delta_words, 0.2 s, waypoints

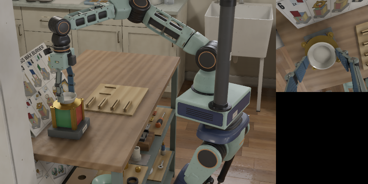R -300 709 1529, 1 100 -1, 31 0 95, 82. Base. Camera 882, -1 42 91, 100 1 0

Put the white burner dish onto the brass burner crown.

R down 2 tipaway 0 open 15 B500500500
